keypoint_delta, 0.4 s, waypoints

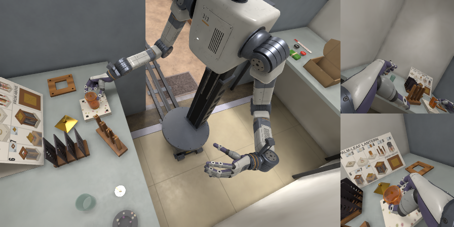R -318 748 535, -27 59 -76, -94 0 33, 33, tips 15 14 124, 15 78 125, 6 45 63, -10 42 56, -22 42 51. L 234 598 195, -88 19 44, 48 40 79, 96, tips 15 12 123, 21 -106 124, 4 -106 125, -13 -107 122, -28 -104 102. Base. Camera 855, 10 85 52, 99 -12 0

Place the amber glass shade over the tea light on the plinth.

R500513500486500504515500494t501516498i501485498m500500501r500499501l501500500 L500500500 B500500500
